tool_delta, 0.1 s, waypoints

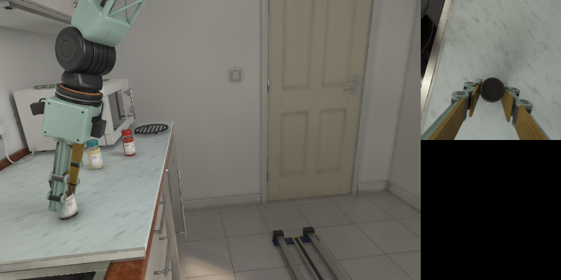R -368 290 547, -34 94 -3, -8 0 100, 42. Camera 346, -2 30 95, 100 6 0

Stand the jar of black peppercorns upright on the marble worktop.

R499500501500500500543
